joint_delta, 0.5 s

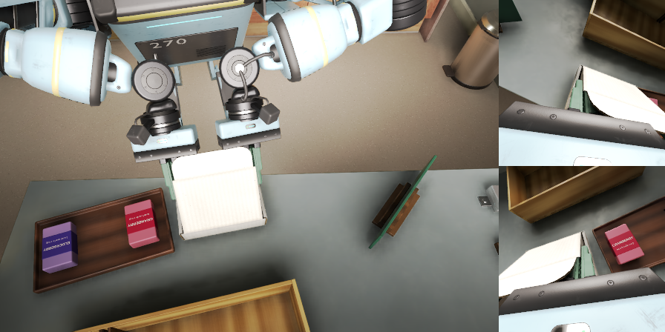R joints 155 23 -116 118 -114 70 109, 556 -75 904, 66 -1 -75, -11 -99 -8, 2. L joints 146 27 -105 117 62 -77 103, 559 76 904, 66 -2 -75, 8 -99 9, 1. Torso joints 286. Base. Camera 870 4 1467, -51 10 -85, 22 98 -1

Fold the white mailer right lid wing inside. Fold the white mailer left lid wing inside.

R452490489565330569612522 L479483453566341458615502 B500500500
